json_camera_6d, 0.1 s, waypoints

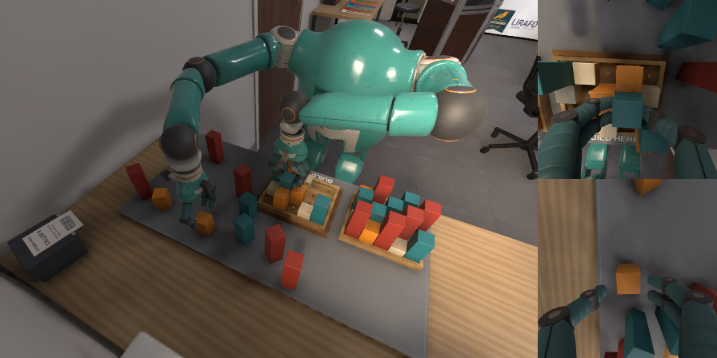R -182 90 661, -2 69 72, 32 -68 66, 54, tips 0 -36 145, 12 35 147, -12 35 147. L 57 -2 735, -1 68 73, -90 -32 29, 33, tips 0 25 145, 12 -24 146, -12 -24 146. Base. Camera 1406, 2 -68 -73
{"right": {"position": [-0.182, 0.090, 0.661], "rotation": [-0.948, -0.246, 0.204, 0.319, -0.682, 0.658], "gripper": 0.054, "thumb": [0.000, -0.036, 0.145], "index": [0.012, 0.035, 0.147], "middle": [-0.012, 0.035, 0.147]}, "left": {"position": [0.057, -0.002, 0.735], "rotation": [-0.433, 0.658, -0.616, -0.901, -0.322, 0.289], "gripper": 0.033, "thumb": [0.000, 0.025, 0.145], "index": [0.012, -0.024, 0.146], "middle": [-0.012, -0.024, 0.146]}, "base": [0.000, 0.000, 0.000]}

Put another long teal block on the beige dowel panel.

{"right": {"position": [-0.182, 0.089, 0.661], "rotation": [-0.949, -0.243, 0.200, 0.314, -0.683, 0.659], "gripper": 0.054, "thumb": [0.000, -0.036, 0.145], "index": [0.012, 0.035, 0.147], "middle": [-0.012, 0.035, 0.147]}, "left": {"position": [0.057, -0.002, 0.735], "rotation": [-0.432, 0.654, -0.621, -0.902, -0.317, 0.292], "gripper": 0.019, "thumb": [0.000, 0.009, 0.140], "index": [0.012, -0.012, 0.143], "middle": [-0.012, -0.012, 0.142]}, "base": [0.000, 0.000, 0.000]}
